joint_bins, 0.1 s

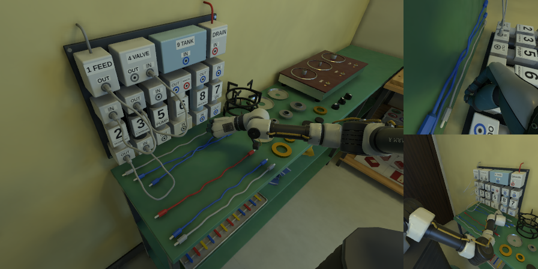R joints -2 50 80 58 -17 -77, 493 -607 849, 56 -62 -55, 74 67 -1, 0, tips 14 38 124, 18 49 125, 7 44 70, -10 41 63, -21 40 57. Torso joints 374. Base. Camera 388 119 1481, 15 -73 -67, -98 -21 1

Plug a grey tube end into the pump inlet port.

137 125 118 143 125 108 1 128 128 128 128 128 128 128 128 128 128 128 128 128 128 128 128 128 128 128
